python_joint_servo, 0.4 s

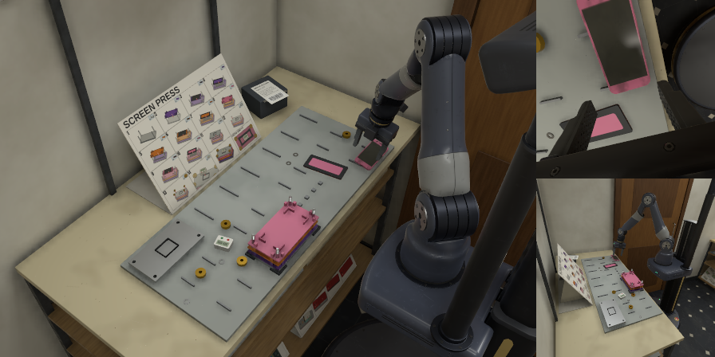R joints 45 38 101 12 35 37, 383 -281 84, 17 0 -99, -99 1 -17, 70. Torso joints 556. Base. Camera -94 852 1153, 42 -57 -71, -80 -60 -1
arm.servo_j([0.777, 0.663, 1.757, 0.205, 0.609, 0.641])
arm.gripper.move(0.070)
torso.move(0.556)
base.move(0.000, 0.000, 0.000)

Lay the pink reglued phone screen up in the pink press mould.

arm.servo_j([0.871, 0.758, 1.652, 0.241, 0.619, 0.526])
